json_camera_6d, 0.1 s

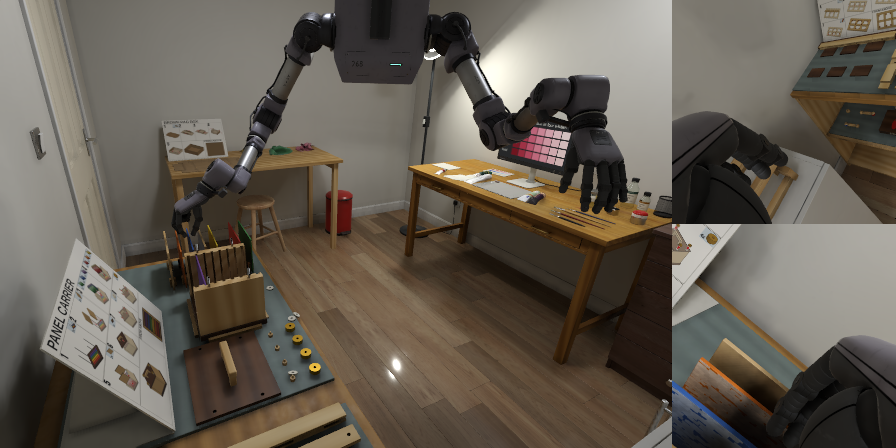R -483 28 1208, -10 93 34, -85 9 -52, 12, tips 15 33 125, 22 60 125, 5 60 125, -11 40 66, -27 38 59. L 498 -57 763, -2 92 39, 10 -39 92, 96, tips 15 12 123, 26 -105 124, 5 -106 125, -16 -106 122, -40 -102 103. Base. Camera 669, 2 -92 -39
{"right": {"position": [-0.483, 0.028, 1.208], "rotation": [0.516, 0.344, -0.785, -0.851, 0.095, -0.517], "gripper": 0.012, "thumb": [0.015, 0.033, 0.125], "index": [0.022, 0.060, 0.125], "middle": [0.005, 0.060, 0.125], "ring": [-0.011, 0.040, 0.066], "little": [-0.027, 0.038, 0.059]}, "left": {"position": [0.498, -0.057, 0.763], "rotation": [-0.995, -0.061, 0.084, 0.101, -0.387, 0.917], "gripper": 0.096, "thumb": [0.015, 0.012, 0.123], "index": [0.026, -0.105, 0.124], "middle": [0.005, -0.106, 0.125], "ring": [-0.016, -0.106, 0.122], "little": [-0.040, -0.102, 0.103]}, "base": [0.000, 0.000, 0.000]}

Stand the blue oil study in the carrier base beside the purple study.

{"right": {"position": [-0.483, 0.030, 1.209], "rotation": [0.515, 0.345, -0.785, -0.851, 0.095, -0.517], "gripper": 0.012, "thumb": [0.015, 0.033, 0.125], "index": [0.022, 0.060, 0.125], "middle": [0.005, 0.060, 0.125], "ring": [-0.011, 0.040, 0.066], "little": [-0.027, 0.038, 0.059]}, "left": {"position": [0.498, -0.057, 0.763], "rotation": [-0.995, -0.061, 0.084, 0.101, -0.386, 0.917], "gripper": 0.096, "thumb": [0.015, 0.012, 0.123], "index": [0.026, -0.105, 0.124], "middle": [0.005, -0.106, 0.125], "ring": [-0.016, -0.106, 0.122], "little": [-0.040, -0.102, 0.103]}, "base": [0.000, 0.000, 0.000]}
